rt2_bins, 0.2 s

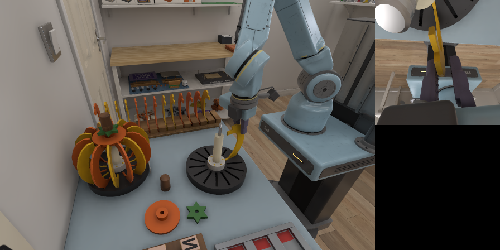R 418 111 978, -14 -5 -99, 29 -96 0, 16. Camera 705 519 1311, -24 -79 -56, -96 28 1

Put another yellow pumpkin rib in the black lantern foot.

0 128 129 129 128 128 128 198
